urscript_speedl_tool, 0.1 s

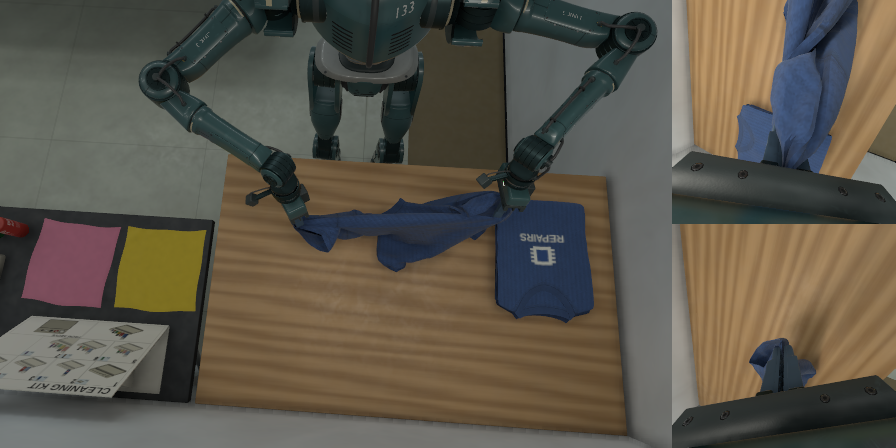R -109 1022 238, 12 94 -33, -45 35 82, 3. L 403 997 257, -3 93 -36, 6 36 93, 6. Base. Camera 2018, -1 98 22, 100 1 0

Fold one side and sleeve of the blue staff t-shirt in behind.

speedl(in_tool([0.098, -0.019, -0.166, 0.42, 0.12, 0.33]), a=5) # right
rq_move(255) # right
speedl(in_tool([0.013, -0.096, -0.113, 0.41, -0.01, 0.02]), a=5) # left
rq_move(242) # left
set_base([0.000, 0.000, 0.00])
